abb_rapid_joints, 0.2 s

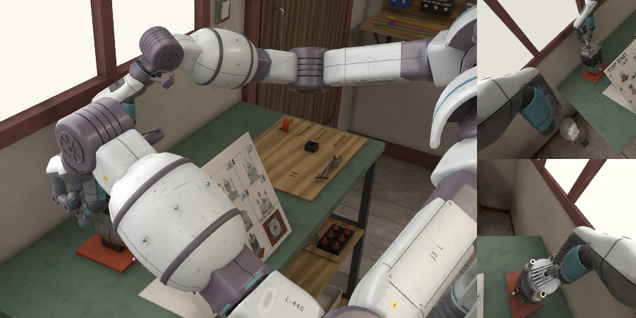R joints 81 18 -58 81 52 -71 19, 840 71 305, 3 3 -100, 83 55 4, 0, tips 22 46 153, 25 71 155, 9 56 79. L joints 57 64 -19 98 80 -83 -11, 678 474 401, 0 0 -100, -87 50 0, 0, tips 29 -55 100, 26 -61 154, 8 -55 93. Torso joints 540. Base. Camera 178 1207 1038, 25 -82 -51, -95 -31 3
T_ROB_R: MoveAbsJ [81.0,18.1,-58.3,80.7,51.7,-71.3,18.6], vmax, fine, tool0;
T_ROB_R: g_MoveTo 0.0;
T_ROB_R: Set_thumb [21.9,45.7,152.9];
T_ROB_R: Set_index [24.5,71.0,154.6];
T_ROB_R: Set_middle [8.7,55.8,78.9];
T_ROB_L: MoveAbsJ [57.3,64.0,-19.0,98.1,80.5,-82.7,-10.7], vmax, fine, tool0;
T_ROB_L: g_MoveTo 0.0;
T_ROB_L: Set_thumb [29.4,-54.9,99.7];
T_ROB_L: Set_index [26.0,-60.5,154.0];
T_ROB_L: Set_middle [8.3,-54.8,93.0];
Set_torso [539.9];
Set_base [0.0,0.0,0.0];

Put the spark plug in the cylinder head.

T_ROB_R: MoveAbsJ [80.6,18.2,-58.3,80.7,51.5,-71.0,18.5], vmax, fine, tool0;
T_ROB_R: Set_thumb [23.6,56.7,149.5];
T_ROB_R: Set_index [26.0,61.1,151.4];
T_ROB_R: Set_middle [8.7,55.8,78.8];
T_ROB_L: Set_thumb [29.6,-55.4,99.8];
T_ROB_L: Set_index [25.7,-59.8,154.0];
T_ROB_L: Set_middle [8.3,-54.8,92.9];
